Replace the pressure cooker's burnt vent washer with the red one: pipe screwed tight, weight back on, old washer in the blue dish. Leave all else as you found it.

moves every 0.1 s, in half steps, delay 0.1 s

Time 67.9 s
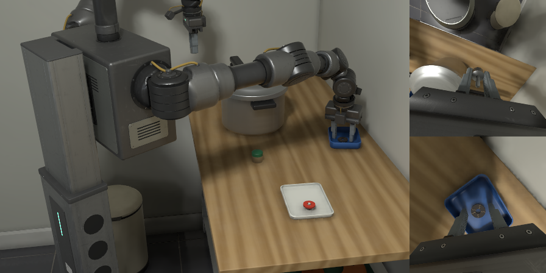C527 R608715665508599515588499453047e555629614 L484654725500600500476500597025e425572739

R488422471502496501500
R473436442504490502500e548432392
R462460416504486502500e553452361
R455484399504482502500e546470348
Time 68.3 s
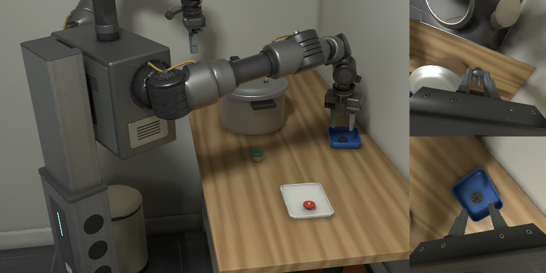C527 R604701658508598516590500456047e561616602 L484654725500600499476501597025e425572740

R449498393504480502500e533482351
R447502392506480501500e521484353
R447500392506480501500e510490361
R445502391505480503500
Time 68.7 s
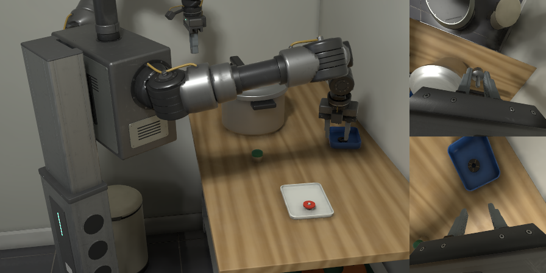C527 R595700637506598521595501469047e568611572 L484654725500600499476501597025e425572740

R447502392505480503500
R448504391504480500500
R449502393504482500500
R447502392504482500500
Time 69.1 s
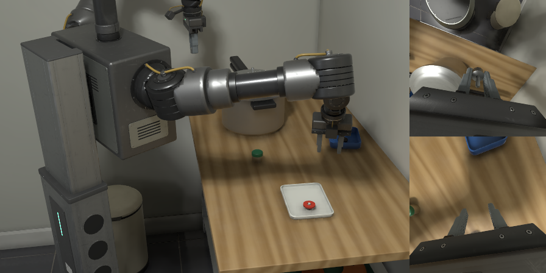C527 R585700615503597525598502482047e567611546 L484654725500600499476501597025e425572740

R447502392506480501500
R449502393506480501500
R448502391506482501500
R449502393505482498500
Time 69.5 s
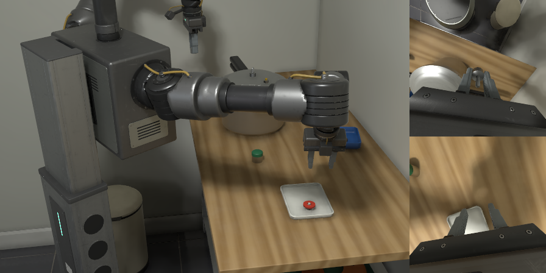C527 R574701594500596529600502495047e559616521 L484654725500600499476501597025e425572740

R448502395505482498500
R450504399505482498500
R462516420504486500500
R473526446502490501500
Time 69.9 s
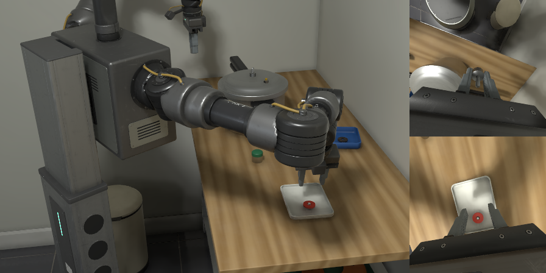C527 R564701573498594533600500507047e543624498 L484654725500600500476501597025e425572740

R488522476
R496510491500498500500
hold
hold
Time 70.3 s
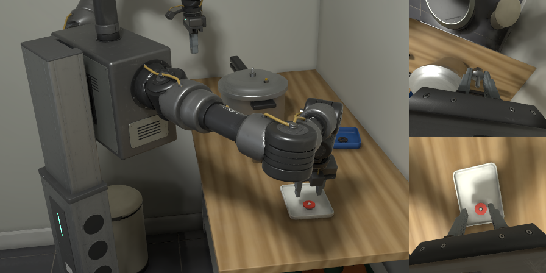C527 R562705568497594534599500511047e537628492 L484654725500600500476501597025e425571740

R500500500
R504512500500500500496
R507536499
R507546499500500500496
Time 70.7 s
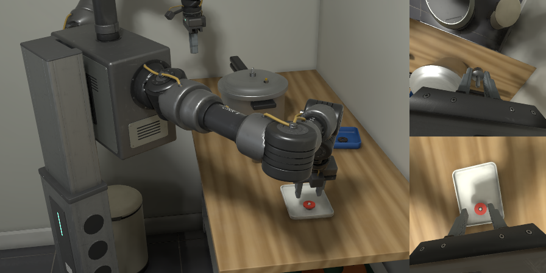C527 R562706568497594534599500511043e537628492 L484654725500600500476500597025e425571740

R505542498
R503526499
hold
hold
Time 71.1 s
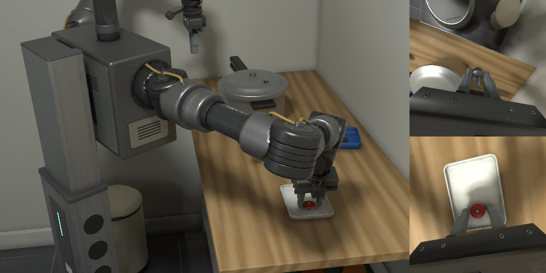C527 R563714568496594534599500511042e539628493 L484654725500600500476500597025e425571740

hold
R499500502500500500496
hold
R498500499
hold
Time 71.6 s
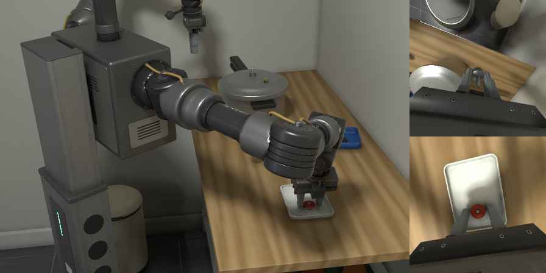C527 R563714568497594534599500511041e539628493 L484654725500600500476500597025e425571740

R500498500500500500496
hold
R500500500500500500496
hold
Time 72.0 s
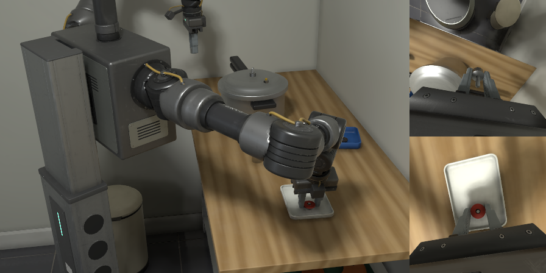C527 R563714568496594534599500511034e539628493 L484654725500600500476500597025e425571740

R500500500500500500496
hold
R500494500
R500482500
R500470500
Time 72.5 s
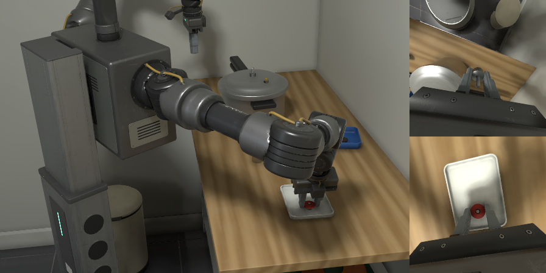C527 R563713568496594534599500511032e539628493 L484654725500600500476500597025e425572740

R499464502
R500470500
R500484500
hold
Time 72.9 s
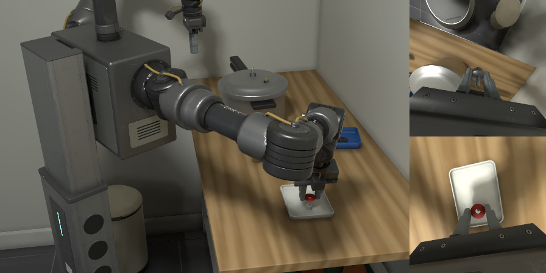C527 R563707568497594534599500511032e537628492 L484654725500600500476500597025e425571740

hold
R493486532
R486470567
R482458594
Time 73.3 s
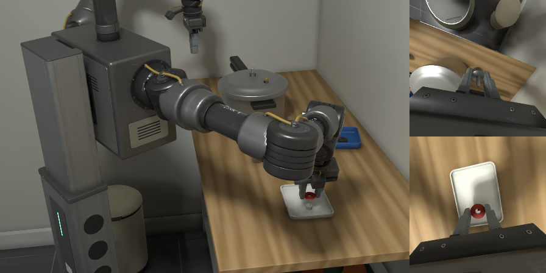C527 R563706570496594534599500510032e538627493 L484654725500600500476500597025e425572740

R479456599e561458574
R479454604 L499500502
R480452602
R477452603
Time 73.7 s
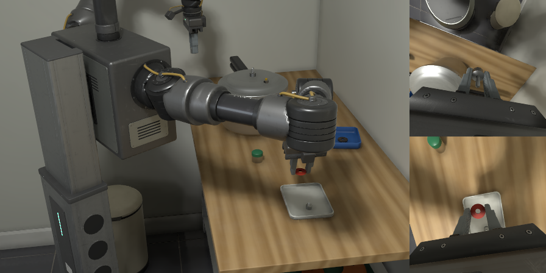C527 R559697589497594534599500511032e551619507 L484654725500600500476500597025e425571740

R477452603
R479454604e541446601
R479454604
R479454604
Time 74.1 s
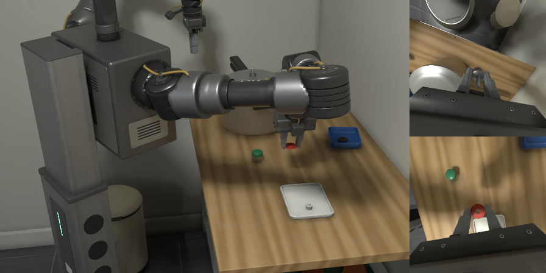C527 R555688610497594534599500511032e561610527 L484654725500600500476500597025e425571740

R477452603
R478452601
R480452602e501454604
R479454604e495454603
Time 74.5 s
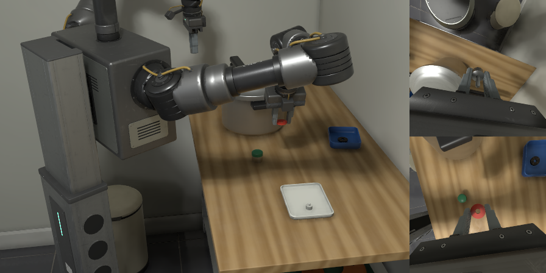C527 R550679631496594534599500511032e565600549 L484654725500600500476500597025e425571740

R479454604e490458600
R478454601e484464597
R478454601e479466595
R479452604e474468596
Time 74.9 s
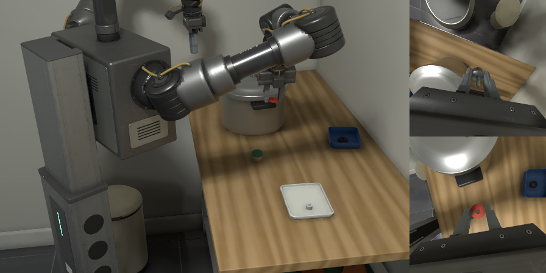C527 R546669652496594534599500511032e563591569 L484654725500600500476500597025e424572739

R480454602e469470592
R480454602
R478456601
R479460604
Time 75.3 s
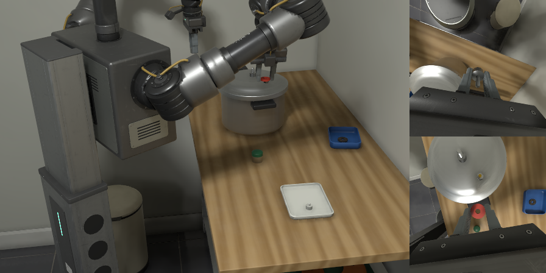C527 R542660672496594534599500511032e557585589 L484654725500600500476500597025e425572740

R478468605
R477486607
R479504599
R485520573
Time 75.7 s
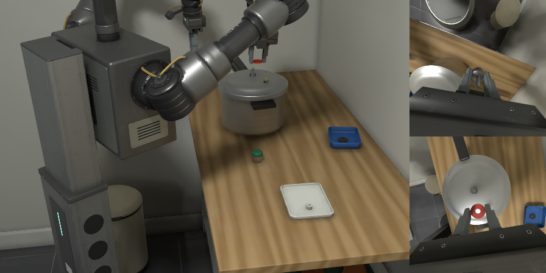C527 R537654694496594534599500511032e546583608 L484654725500600500476500597025e425572740

R493530544
R498536517
R501534503
R501522498
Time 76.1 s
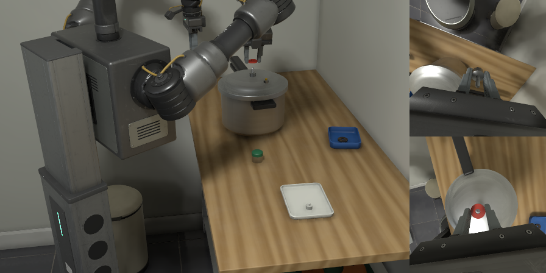C527 R535659705496594534599500511032e541587619 L484654725500600500476501597025e424572740

hold
hold
hold
hold
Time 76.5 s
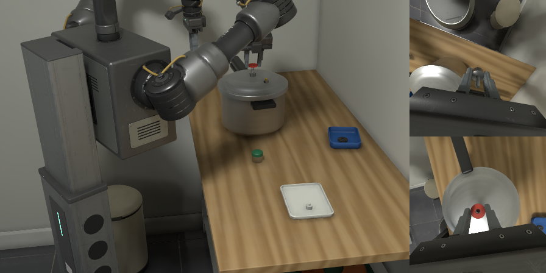C527 R535662705496594534599500511032e542589619 L484654725500600500476501597025e424572740

hold
R501502498
R500506500
R500510500
R500512500
